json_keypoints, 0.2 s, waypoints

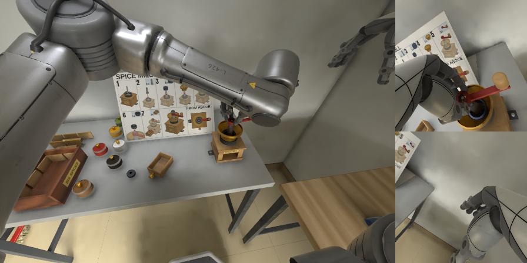R 442 -497 353, 0 0 -100, 100 0 0, 104, tips 9 -10 133, 25 112 135, 7 113 135, -11 113 131. L 510 -213 175, 4 -2 -100, -95 -31 -3, 19, tips 16 -34 133, 26 -69 135, 5 -69 135, -11 -46 60. Base. Camera 136 -19 491, 72 -13 -68, -18 -98 0
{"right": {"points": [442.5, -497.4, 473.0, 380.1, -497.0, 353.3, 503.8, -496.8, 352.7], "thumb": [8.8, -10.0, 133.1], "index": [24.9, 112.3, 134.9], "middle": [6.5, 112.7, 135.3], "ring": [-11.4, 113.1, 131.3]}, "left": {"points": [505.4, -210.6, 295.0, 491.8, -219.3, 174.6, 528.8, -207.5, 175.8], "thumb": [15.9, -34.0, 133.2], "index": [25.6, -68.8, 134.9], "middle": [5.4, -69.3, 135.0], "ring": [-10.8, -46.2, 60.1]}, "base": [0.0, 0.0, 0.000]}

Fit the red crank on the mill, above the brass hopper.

{"right": {"points": [442.5, -497.5, 472.9, 380.1, -497.2, 353.2, 503.8, -497.0, 352.6], "thumb": [8.8, -9.9, 133.1], "ring": [-11.4, 113.0, 131.4]}, "left": {"points": [505.4, -210.5, 288.7, 498.8, -217.0, 168.5, 521.5, -209.7, 169.2], "thumb": [13.9, -69.0, 118.2], "index": [22.7, -50.4, 128.0], "middle": [5.5, -48.6, 125.1], "ring": [-10.8, -46.2, 60.0]}, "base": [0.1, 0.0, 0.000]}
